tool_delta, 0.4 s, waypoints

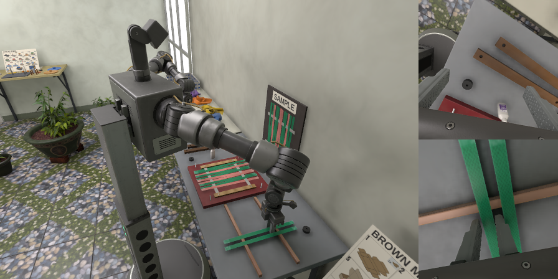R 247 884 719, 1 100 0, 30 0 -96, 21. L -162 731 1382, 0 100 0, 82 0 57, 110. Base. Camera 908, -1 51 86, 100 3 0

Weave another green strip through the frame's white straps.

R500500500500500500495 L500500500500500500500 B500500500
